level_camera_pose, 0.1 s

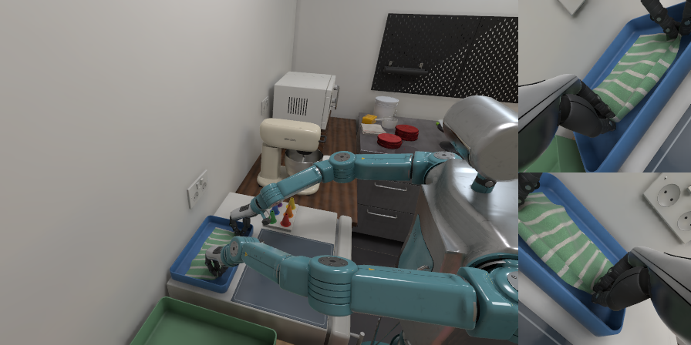R -62 752 799, -8 100 1, -98 -8 20, 0, tips 15 35 125, 22 49 125, 5 50 124. L -119 750 614, -7 100 4, 83 8 -55, 0, tips 13 -37 125, 20 -50 126, 5 -49 125. Base. Camera 776, 1 51 86, 100 -2 0
R485688450492600501402492520000t500500500i500500500m500500500 L470688403493600504583508445000t500500500i500500500m500500500 B500500500

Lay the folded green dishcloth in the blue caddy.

R485688450493600501402493520001t501517495i498488495m499497499 L470688403493600504583507445000t504484495i500513494m500504498
